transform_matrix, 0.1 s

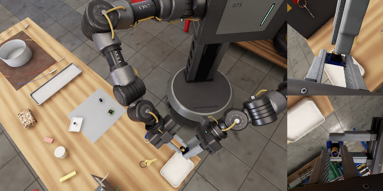R 605 -322 142, 44 63 -64, -56 75 35, 20. L 620 -300 122, 38 -78 -50, -81 -2 -59, 31. Camera 759 -419 819, -49 -4 -87, 4 100 -6
right matrix: -0.701 -0.561 0.440 0.605 -0.204 0.749 0.630 -0.322 -0.683 0.352 -0.640 0.142; gripper: 0.020
left matrix: -0.451 -0.808 0.381 0.620 -0.626 -0.018 -0.779 -0.300 0.636 -0.590 -0.498 0.122; gripper: 0.031

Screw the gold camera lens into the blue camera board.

right matrix: -0.335 -0.830 0.446 0.605 -0.546 0.557 0.626 -0.322 -0.768 -0.034 -0.639 0.142; gripper: 0.028
left matrix: -0.451 -0.808 0.380 0.621 -0.626 -0.018 -0.780 -0.300 0.637 -0.589 -0.497 0.121; gripper: 0.021
